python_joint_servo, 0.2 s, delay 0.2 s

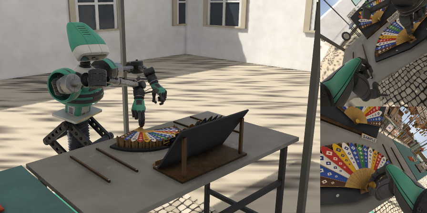R joints 117 15 -110 102 83 -103 147, 472 -51 81, -1 0 -100, 43 -90 -1, 14, tips 15 32 124, 23 60 125, 6 63 125, -10 42 56, -22 42 51. L joints 90 79 -77 132 72 -62 33, 456 202 120, 0 0 -100, -91 41 0, 17, tips 17 -24 107, 17 -69 108, 7 -43 74, -10 -40 66, -21 -39 60. Torso joints 205. Base. Camera 1425 -1797 757, -41 87 -28, 90 43 -1
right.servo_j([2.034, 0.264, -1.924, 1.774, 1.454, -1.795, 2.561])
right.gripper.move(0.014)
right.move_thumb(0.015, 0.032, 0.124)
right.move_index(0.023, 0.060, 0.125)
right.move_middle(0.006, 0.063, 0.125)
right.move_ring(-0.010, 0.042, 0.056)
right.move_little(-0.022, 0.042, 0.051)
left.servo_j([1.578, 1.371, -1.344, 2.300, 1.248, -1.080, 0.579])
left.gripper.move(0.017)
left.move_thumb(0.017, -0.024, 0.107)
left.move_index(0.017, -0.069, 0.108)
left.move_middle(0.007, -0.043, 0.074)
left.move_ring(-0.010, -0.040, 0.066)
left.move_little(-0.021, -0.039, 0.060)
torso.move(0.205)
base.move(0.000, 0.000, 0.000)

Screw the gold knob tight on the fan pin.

right.servo_j([2.036, 0.267, -1.923, 1.775, 1.454, -1.795, 2.557])
right.gripper.move(0.019)
right.move_thumb(0.014, 0.030, 0.124)
right.move_index(0.024, 0.063, 0.125)
right.move_middle(0.006, 0.066, 0.125)
right.move_ring(-0.010, 0.043, 0.056)
left.move_index(0.017, -0.070, 0.108)
